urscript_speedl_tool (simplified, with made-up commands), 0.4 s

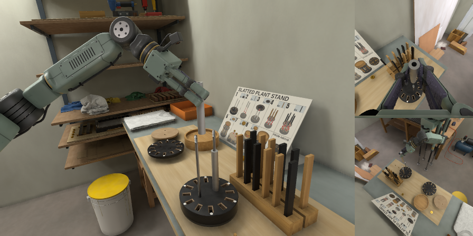R 47 103 489, 70 65 -30, -39 0 -92, 19. Base. Camera 1272, -3 31 95, 100 9 0

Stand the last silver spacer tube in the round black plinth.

speedl(in_tool([-0.020, -0.002, -0.014, 0.00, 0.00, 0.00]), a=5)
rq_move(255)
set_base([0.000, 0.000, 0.000])
